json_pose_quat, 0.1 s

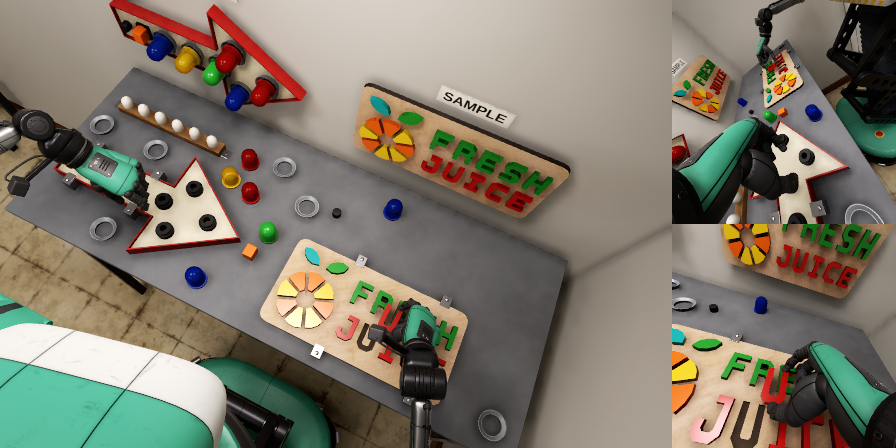R 409 -233 50, 8 34 -94, 98 -17 2, 32, tips 15 14 124, 15 77 125, 7 45 63, -10 43 56, -22 42 51. L 362 348 142, 0 0 -100, -16 99 0, 22, tips 15 -21 124, 15 -73 126, 6 -43 74, -10 -40 66, -21 -39 59. Base. Camera 158 -150 960, 39 12 -91, 43 -90 7
{"right": {"position": [0.409, -0.233, 0.050], "rotation": [0.108, -0.753, -0.633, -0.143], "gripper": 0.032, "thumb": [0.015, 0.014, 0.124], "index": [0.015, 0.077, 0.125], "middle": [0.007, 0.045, 0.063], "ring": [-0.010, 0.043, 0.056], "little": [-0.022, 0.042, 0.051]}, "left": {"position": [0.362, 0.348, 0.142], "rotation": [0.002, -0.082, 0.997, -0.002], "gripper": 0.022, "thumb": [0.015, -0.021, 0.124], "index": [0.015, -0.073, 0.126], "middle": [0.006, -0.043, 0.074], "ring": [-0.010, -0.040, 0.066], "little": [-0.021, -0.039, 0.059]}, "base": [0.000, 0.000, 0.000]}

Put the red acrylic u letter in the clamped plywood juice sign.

{"right": {"position": [0.374, -0.216, 0.046], "rotation": [0.113, -0.749, -0.637, -0.142], "gripper": 0.017, "thumb": [0.017, 0.036, 0.120], "index": [0.017, 0.057, 0.121], "middle": [0.007, 0.044, 0.063], "little": [-0.021, 0.041, 0.052]}, "left": {"index": [0.015, -0.072, 0.126], "middle": [0.006, -0.044, 0.073], "ring": [-0.010, -0.040, 0.065]}}
